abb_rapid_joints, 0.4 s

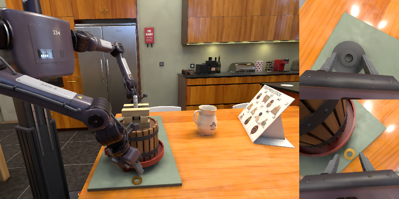R joints 65 24 -95 59 -45 8 -136, 572 -65 863, 9 44 -89, 98 -20 0, 54. L joints 61 82 -123 97 -12 -33 -36, 329 530 819, 30 34 -89, 77 -64 1, 66. Torso joints 866. Base. Camera 854 -511 1265, -41 88 -25, 91 41 -3
T_ROB_R: MoveAbsJ [64.6,24.2,-95.2,59.0,-45.3,7.6,-136.1], vmax, fine, tool0;
T_ROB_R: g_MoveTo 54.0;
T_ROB_L: MoveAbsJ [60.5,82.0,-122.7,96.8,-12.4,-32.7,-35.5], vmax, fine, tool0;
T_ROB_L: g_MoveTo 66.0;
Set_torso [866.0];
Set_base [0.0,0.0,0.0];

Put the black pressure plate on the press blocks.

T_ROB_L: MoveAbsJ [60.4,81.8,-122.7,96.8,-12.5,-33.3,-35.5], vmax, fine, tool0;
T_ROB_L: g_MoveTo 2.1;
Set_base [0.0,0.2,0.0];
